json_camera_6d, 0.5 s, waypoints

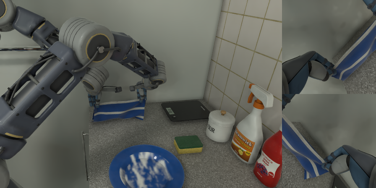R -3 23 928, -8 83 55, -29 -55 78, 0, tips 13 30 103, 18 38 104, 4 37 105, -11 38 103. L -187 41 873, -8 83 55, 29 55 -78, 0, tips 13 -29 104, 18 -39 105, 4 -35 104, -11 -38 102. Camera 537, 4 -89 -45
{"right": {"position": [-0.003, 0.023, 0.928], "rotation": [-0.954, 0.100, -0.284, -0.291, -0.550, 0.783], "gripper": 0.000, "thumb": [0.013, 0.030, 0.103], "index": [0.018, 0.038, 0.104], "middle": [0.004, 0.037, 0.105], "ring": [-0.011, 0.038, 0.103]}, "left": {"position": [-0.187, 0.041, 0.873], "rotation": [0.953, -0.096, 0.287, 0.292, 0.547, -0.785], "gripper": 0.000, "thumb": [0.013, -0.029, 0.104], "index": [0.018, -0.039, 0.105], "middle": [0.004, -0.035, 0.104], "ring": [-0.011, -0.038, 0.102]}}

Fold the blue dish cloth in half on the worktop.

{"right": {"position": [0.018, 0.088, 0.882], "rotation": [-0.954, 0.097, -0.284, -0.279, -0.635, 0.720], "gripper": 0.000, "thumb": [0.018, 0.063, 0.084], "index": [0.014, 0.017, 0.091], "middle": [0.005, 0.026, 0.098], "ring": [-0.011, 0.039, 0.102]}, "left": {"position": [-0.166, 0.105, 0.827], "rotation": [0.953, -0.096, 0.287, 0.280, 0.637, -0.718], "gripper": 0.000, "thumb": [0.018, -0.065, 0.082], "index": [0.014, -0.016, 0.091], "middle": [0.005, -0.027, 0.098], "ring": [-0.011, -0.039, 0.102]}}
